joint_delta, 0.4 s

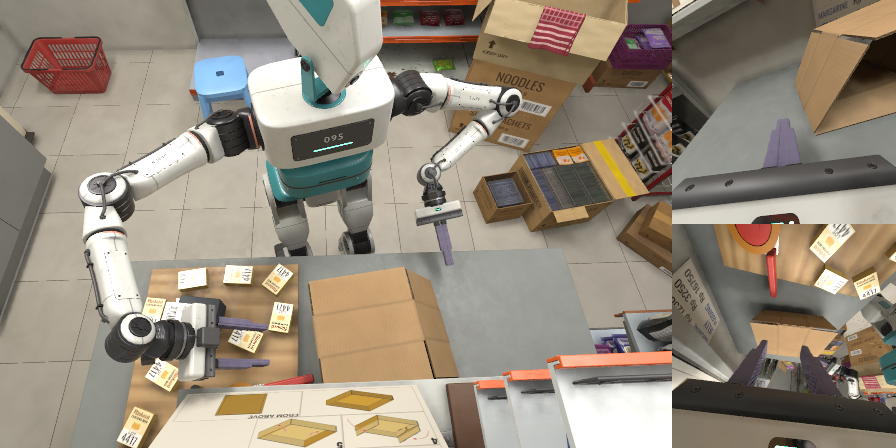R joints 117 57 -114 70 146 -78 108, 547 -275 290, 12 69 -72, -98 17 0, 60. L joints 5 76 -59 140 -37 -60 85, 423 268 77, 92 -5 -39, -14 -97 -21, 0. Torso joints 353. Base. Camera 733 -180 1124, -44 14 -89, 29 96 1

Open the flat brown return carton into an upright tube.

R500500500500500500500480 L497400469491441426377540 B500500500
